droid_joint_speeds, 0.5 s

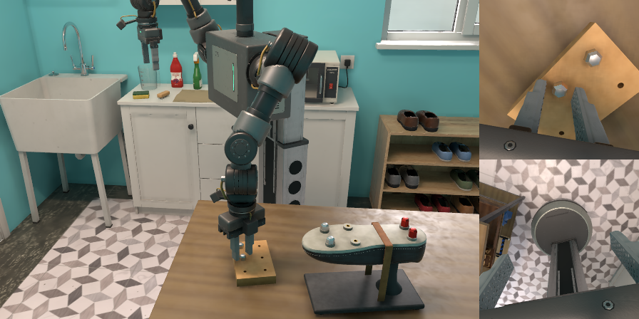R joints 159 7 -122 113 -40 54 -159, 382 -64 398, 0 0 -100, 0 -100 0, 110. L joints -40 124 -15 102 -28 14 39, 368 613 46, 0 0 -100, -99 -17 0, 30. Torso joints 740. Camera 765 1437 726, -39 -82 -42, -90 44 -1

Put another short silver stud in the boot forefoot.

[0.00, 0.00, 0.00, 0.00, 0.00, 0.00, 0.00, 0.00, -0.06, -0.01, 0.03, -0.02, 0.01, -0.01, 0.00, 0.91, 0.000]
